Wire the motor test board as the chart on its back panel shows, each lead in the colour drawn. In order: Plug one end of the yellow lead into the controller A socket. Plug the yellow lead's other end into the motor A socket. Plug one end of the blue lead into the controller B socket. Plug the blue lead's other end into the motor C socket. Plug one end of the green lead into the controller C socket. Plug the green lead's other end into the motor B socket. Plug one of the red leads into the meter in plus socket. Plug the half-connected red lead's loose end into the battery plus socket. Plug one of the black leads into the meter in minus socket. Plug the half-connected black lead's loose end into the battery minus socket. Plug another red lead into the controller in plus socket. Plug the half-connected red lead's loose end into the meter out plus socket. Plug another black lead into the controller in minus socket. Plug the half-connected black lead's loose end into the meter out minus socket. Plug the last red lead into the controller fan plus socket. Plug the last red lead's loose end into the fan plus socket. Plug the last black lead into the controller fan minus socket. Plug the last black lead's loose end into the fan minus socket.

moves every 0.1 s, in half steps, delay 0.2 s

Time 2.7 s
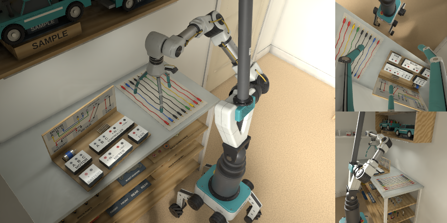C547 R499750509500600500432500427175t500404700i583548700m417548700e564693572

R500498498
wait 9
R506500502t500506500i495497500m505497500
R508500504t500512500i490494500m510494500
R508500504t500512500i490494500m510494500
Rt500511500i491495500m509495500
Rt500511500i490495500m510495500
Rt500511500i491495500m509495500
Rt500511500i491495500m509495500
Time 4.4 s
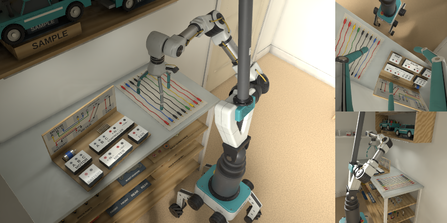C547 R500750510500600500432500427148t500420700i570540700m430540700e564692573

Rt500511500i491494500m509494500
Rt500511500i491494500m509494500
Rt500511500i490494500m510494500
R502496496t500511500i490495500m510495500
Rt500511500i490495500m510495500
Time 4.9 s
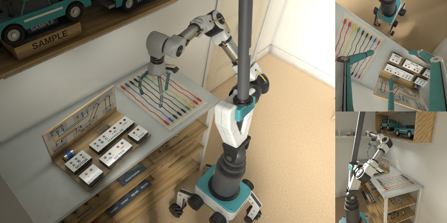C547 R500750510500600500432500427112t500439700i555531700m445531700e564693573

Rt500512500i490494500m510494500
Rt500512500i490494500m510494500
Rt500512500i490494500m510494500
Rt500512500i490494500m510494500
Rt500512500i489494500m511494500
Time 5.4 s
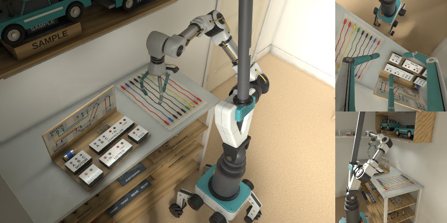C547 R500750510500600500432500427075t500458700i539522700m461522700e564692573

Rt500513500i489494500m511494500
R500494496t500513500i489494500m511494500e490508504
R502482494t500511500i489493500m511493500e484512507
R502470494t500506500i491494500m509494500e480510509
R504458494502500502500t500503500i495497500m505497500e482502505
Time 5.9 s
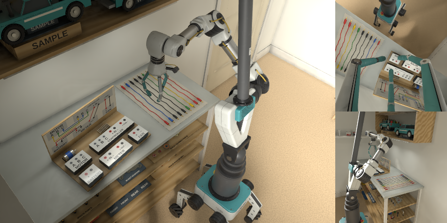C547 R500749509500600500432500427036t500479700i522513700m478513700e563693574

R504448496t500505498i495497498m505497498e486494501
R504438496t500501500i499500500m501500500e488488496
R500440496t500499500e490482494
R500442496e494476492
R500446496e498470492
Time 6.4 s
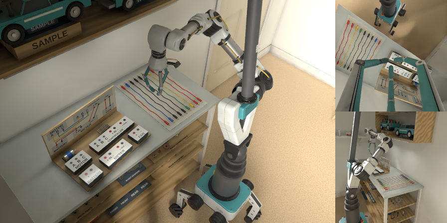C547 R501739509499600501432500427019t500485699i514508699m486508699e561691573

R500446498e500468492
R500446498e500468492
R500448498e500468494
R500444498e500466492
R500450498e500466494
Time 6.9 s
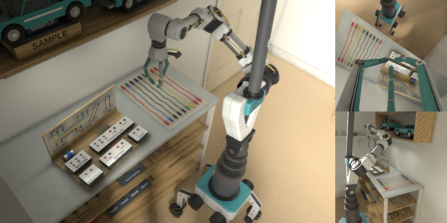C547 R501727509499600500432500427021t500483699i515509700m485509700e561684571

R500450498e500466494
R500450498e500466494
R500448498e500466494
R500450498e498466494
R500450498e498464494
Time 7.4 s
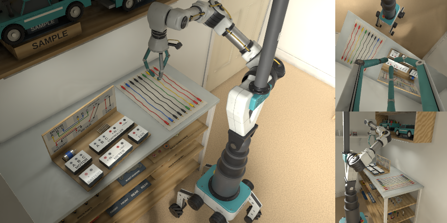C547 R501716509499600500432500427021t500483699i515509700m485509700e561676570

R498450498e498464494
R498448498e498464494
R500450498e496466496
R500448500e496466496
R500452500e496468498
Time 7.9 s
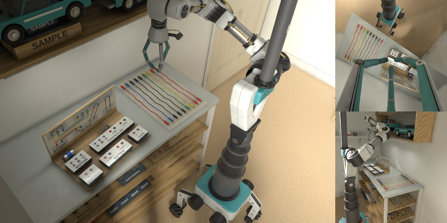C547 R500706509499600500432500427021t500483699i515509700m485509700e561668568

R500452498500500498500e494468496
R500452498e492468498
R500454498e492470500
R500460498e492476502
R500472498500500500500e494486502
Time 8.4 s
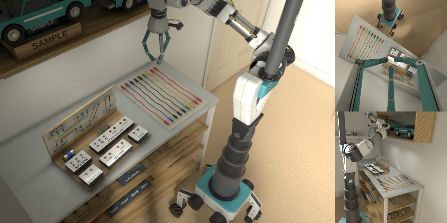C547 R500695509500600500432500427021t500483699i515509700m485509700e560661568

hold
hold
hold
R502496496
B499507504
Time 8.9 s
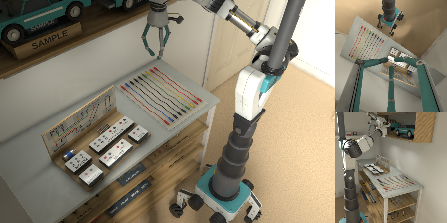C547 R500691510500600500432500427021t500483699i515509700m485509700e559659568

B496520513
B493536522
B490549530
B488557535
B488559537
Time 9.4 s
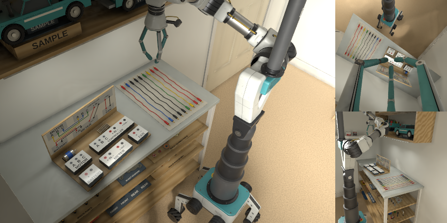C547 R492691489500600499437499422021t500483699i515509700m485509700e547659551

B489555535
B490546530
B492534523
B495520514
B498509508
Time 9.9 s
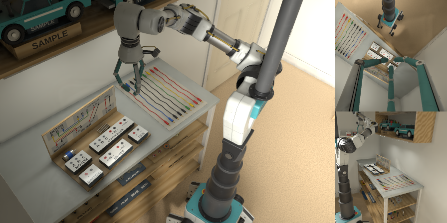C547 R478692452501600501446501416021t500483699i515509700m485509700e527659522

B499510513
B498523526
B496540542
B494554555
B493562564
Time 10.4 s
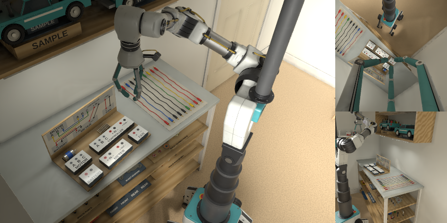C547 R478690442499600498452498412021t500483699i515509700m485509700e518659508

B492565567
B492561567
B493554562
B494545553
B495534540
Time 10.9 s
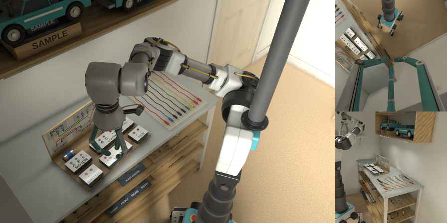C547 R470692377500600501474501403021t500483699i515509700m485509700e496659458

B497521525
hold
hold
hold
hold
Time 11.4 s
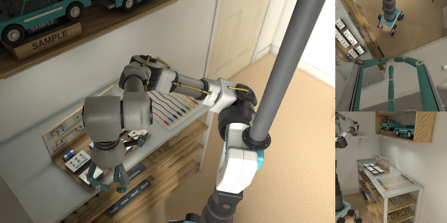C547 R473691362500600501482501402021t500483699i515509700m485509700e491659445

hold
hold
hold
hold
hold
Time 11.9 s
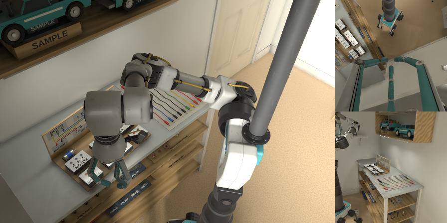C547 R473691362500600500482500402021t500483699i515509700m485509700e491659442

hold
B500500500
R502498500
R498500506500504500500
R489500514500508500500
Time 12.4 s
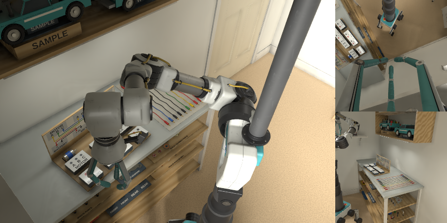C547 R473691362500600500482500402021t500483699i515509700m485509700e491659443

R479502529498514502500
R470504543498518502500
R462506557496524502500
R455510570496530500500e491510572
R449514584496536500500e493512584
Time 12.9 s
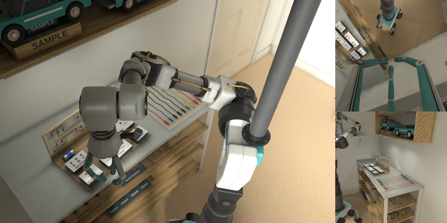C547 R468692369499600499472499404021t500483699i515509700m485509700e490660449

R444518600496540500500e496516598
R444524612496544500500e498524606
R443532624496548500500e503528616
R447540636496554500500e509534624
R452548644496556498500e517536629
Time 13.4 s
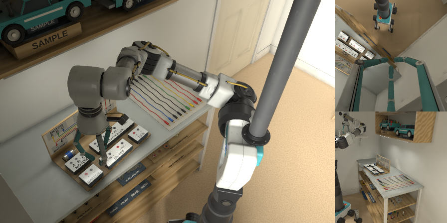C547 R456697390499600496445496417021t500483699i515509700m485509700e489664470

R460558653496560496500e527542635
R468566659498562494500e537542634
R480574663498562494500e547548636
R492578666498564492500e557548632
R506584664498564492500e567554631
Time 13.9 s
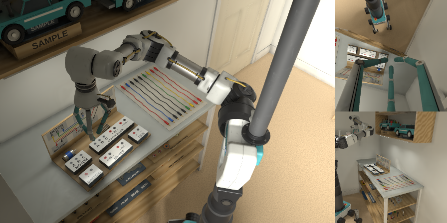C547 R447711427499600493412496452021t500483699i515509700m485509700e495672499

R518588663500564490500e577556625
R532592657500564488500e585554617
R542592652500562488500e594552610
R554592642501560486500e602548602
R563588631503558486500e606544592
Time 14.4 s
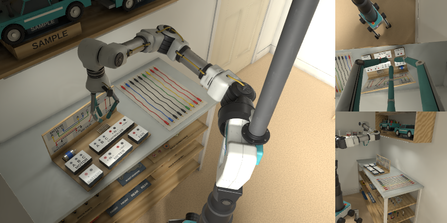C547 R451729459503600492400502494021t500483699i515509700m485509700e512683525

R571586619503556486500e607538580
R576580607503552486500
R580576595503550486500
R579568581503546486500
R577560569503540486500
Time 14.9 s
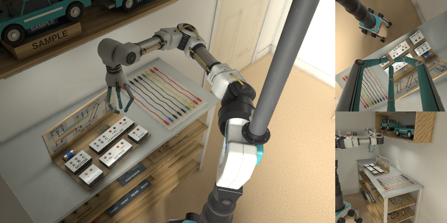C547 R466748485509599490407512534021t500483699i515509700m485509700e535692542

R572552557500536488500
R564544547500532490500
R555536536502526492500
R545526528502520494500
R535520519502514494500
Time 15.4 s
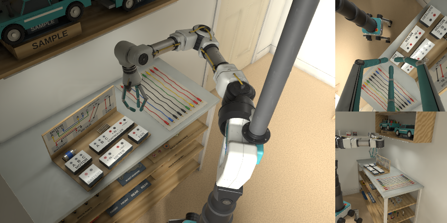C547 R482759497514598487420519557021t500483699i515509700m485509700e552697549

R524512511500510496500
R514504505
hold
hold
hold
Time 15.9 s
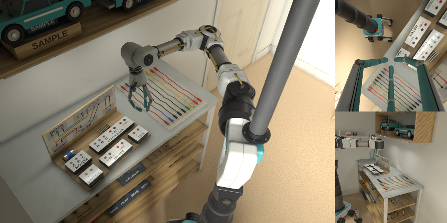C547 R486762500516598486425521563021t500483699i515509700m485509700e557698550

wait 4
R516504511498502498500
R531512525496502496500
R554524548492502492500
R571532567488502488500
R585538579487504485500
R591542586487504485500
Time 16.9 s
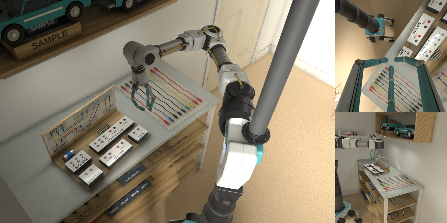C547 R492765505519597483427525563021t500483699i515509700m485509700e566699552

R593542586487504485500
R593542586487504483500
R591544588487504483500
R589546590487504483500
R586550591487504483500
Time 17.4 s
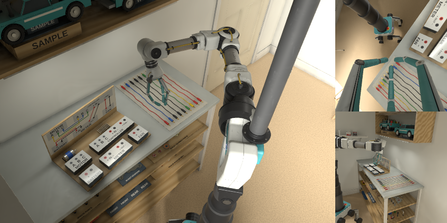C547 R512774523529592472432540562021t500483699i515509700m485509700e584700552

R582550593487504485500
R576554595487502485500
R570556597489502486500
R562560601489502486500
R556564604491502486500
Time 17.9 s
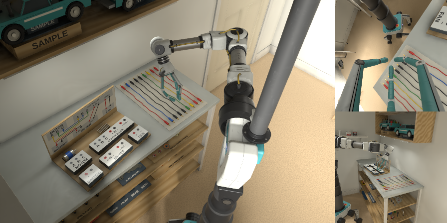C547 R530785543538584461439554558021t500483699i515509700m485509700e590701552

R552566604491502486500
R548570602491502486500
R541578588492502488500e408536500
R531586571494502492500
R518578545498500496500
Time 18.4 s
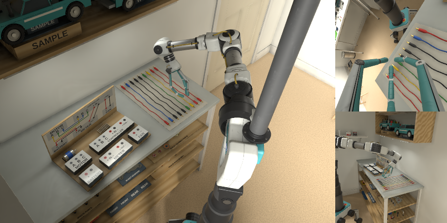C547 R542799565545576453447565554021t500483699i515509700m485509700e578706552

R511564522
R508538504
R504516498
hold
hold
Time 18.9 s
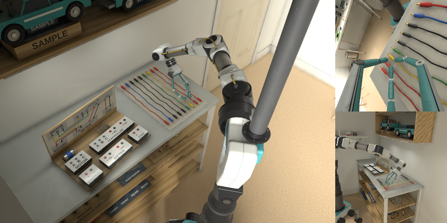C547 R546813573547573451449568552021t500483699i515509700m485509700e568711551

hold
hold
hold
R510506488
R519518479
R527528471
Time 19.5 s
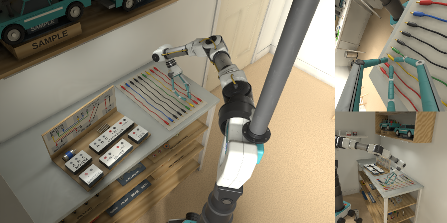C547 R545814573547573451449568553021t500483699i515509700m485509700e568711551

R529532469
R525528475
R519522481
R508512488
hold
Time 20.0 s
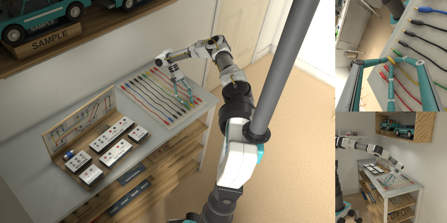C547 R550820568547573451449568553021t500483699i515509700m485509700e572712552

Ri500501500
R504500494
hold
hold
Rt500506500i482491493m518491493
hold
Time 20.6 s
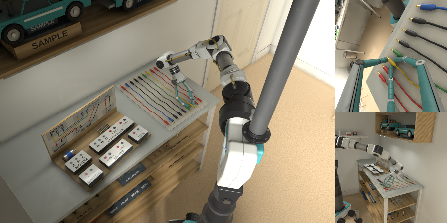C547 R551821567547573451449568553019t500483699i514507699m486507699e572712552

Rm515493494
Rt500502500i487499496m513499496
Rt500503500
Rt500504500
Rt500504499
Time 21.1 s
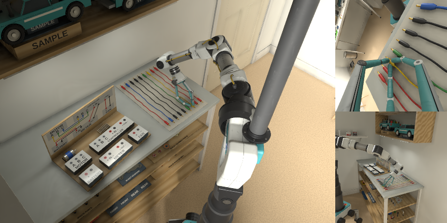C547 R551822567547573451449568553008t500488700i509503697m490502697e572712552

hold
Rt500503498i488497495m513497495
hold
hold
hold
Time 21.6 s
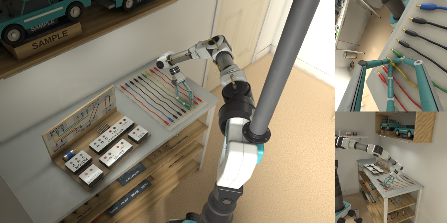C547 R551821567547573451449568553006t500491699i509503697m490503698e572712552

R513486486504500502500
R525476475508500506500
R542474460517500515500
R552482450523500523500
R556488442529500529500
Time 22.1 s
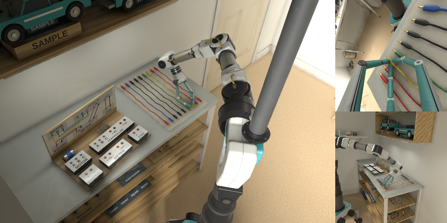C547 R554819564545577454447564555006t500491699i509503697m491503697e582707552

R556492440531500531500
R556494438531500533500e644446460
R556496438531500533500e632444451
R552504442531500533500e620452447
R548514448529502531500
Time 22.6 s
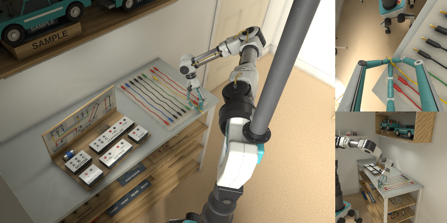C547 R564819554526593474435537567006t500491699i509503697m491503697e613694545

R536530459527502529500
R525548471525502527500
R517560479525500525500
R513564482523500523500
R511558484519498521500
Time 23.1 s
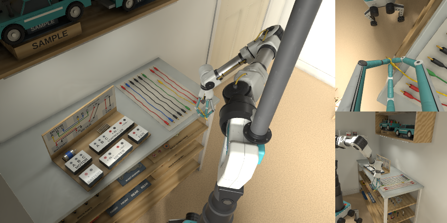C547 R571827547506600495431508572006t500491699i509503697m491503697e628687537

R509546486515498517500
R504526492510498512500
R502512496506500506500
R500502498
hold
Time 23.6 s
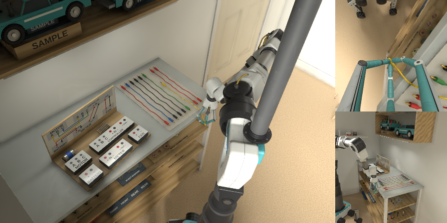C547 R572836546495600505431493572006t500491699i510503697m491503697e631691535

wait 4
R498498498
hold
hold
R498498498t500499501i494499498m507499498
R498496498500500498500t500501500i500500501m500500501
R496498498506500492500t500499500i501501500m499501500
R494498496511500486500t500498500i501501500m499501500e463508523
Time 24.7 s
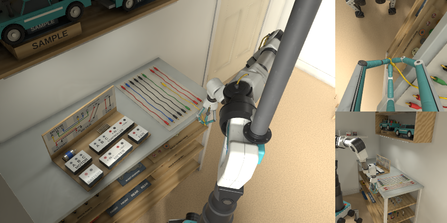C547 R571837546495600505431493572007t500491699i510503697m490503698e631691535

R490500496517500481500t500497500i501501499m499501499e441506536
R488500496521500477500t500497500i502501500m498502500e424508543
R488500496521502477500t500490500i507506501m493506501e418510543
R490498496519502479500t500490500i507506501m493506501e427516535
R494498496513502484500i505505501m495505501e449512524
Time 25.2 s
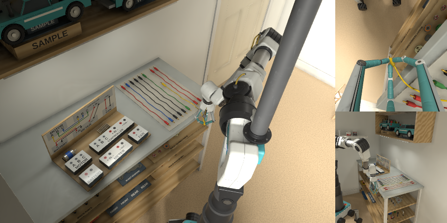C547 R571837546510598518430494572022t500483699i516507698m485507698e620693542

Ri502502501
Ri501501501
Rt500499501m499501501
Ri500501501
hold
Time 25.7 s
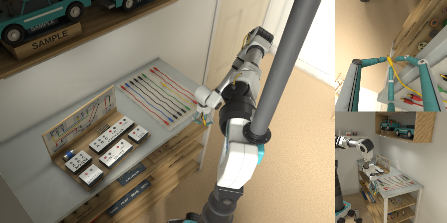C547 R570837547515596522431495572031t500478699i520511699m481511699e614694545

hold
hold
hold
R502498498t500506500i495497500m505497500
R502500498e490496504
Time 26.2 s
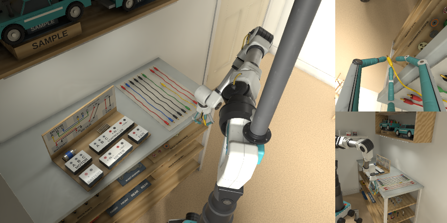C547 R570837546515596522431495572032t500477700i520511700m480511700e614694545

R504500498t500506500i495497500m505497500
Rt500506500i495497500m505497500
Rt500506500i495497500m505497500
Rt500506500i495497500m505497500
Rt500506500i495497500m505497500
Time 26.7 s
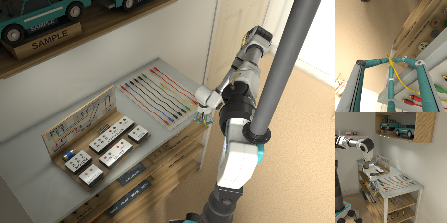C547 R571837546515596521431495572013t500487700i512507700m488507700e613694545

Rt500503499i496498499m504498499
Rt500507496i490494495m510494495
Rt500511494i484491492m516491492
Rt500513495i482490492m517490492
Rm516491493
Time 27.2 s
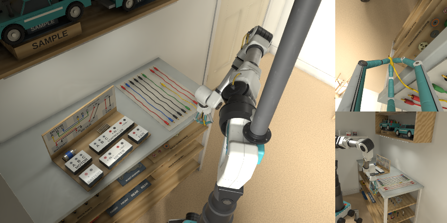C547 R571837547515596521431495572007t500491698i510505699m491505699e613694545

Rm516492493
Rt500511496
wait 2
R504478494
R508454488
R508424488494500498500
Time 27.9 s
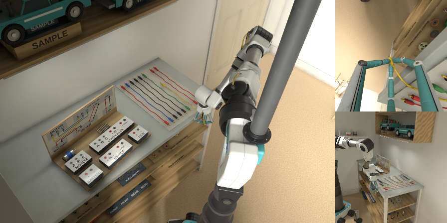C547 R571837547515596521431495572007t500491698i510505700m491505699e614693545

R504404496488500496500
R492388512484494497500e562442458
R477382525484486499500e558444458
R465378537488478506500e556450456
R458378542494474508500i482492492m517493493e546456460
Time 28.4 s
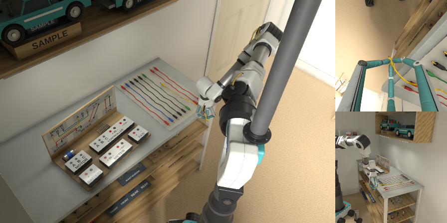C547 R570817547516598514428501570007t500491698i510505700m491505699e625682538

R454380548498472510500e537464463
R452380550498472508500e529470471
R450380550494470508500e521482479
R450380552490472506500e508492490
R448380552488472506500
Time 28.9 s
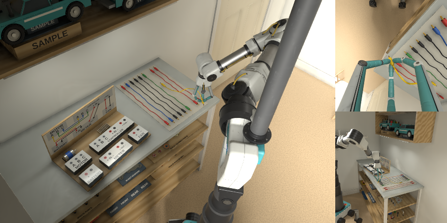C547 R562794556508599513417499556007t500492698i510506699m492505699e634674530

R446380548488472504500
R440382538488470504500
R433384525490470504500e471522529
R424390505492470506500
R414396487496470506500
